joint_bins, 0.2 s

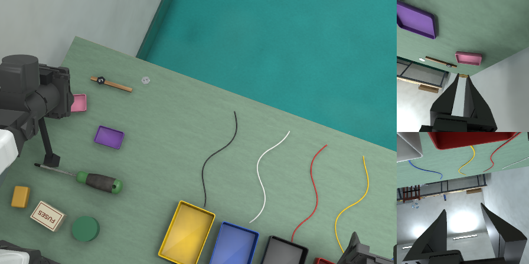R joints -2 -45 157 0 85 -4, 352 -300 123, 93 5 -38, -6 100 -3, 75. L joints -14 -3 128 16 85 0, 414 375 61, 63 7 -77, -18 98 -7, 17. Camera 236 1 975, 23 9 -97, 36 -93 0

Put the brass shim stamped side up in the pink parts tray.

128 128 128 128 128 128 255 130 128 131 125 134 135 53
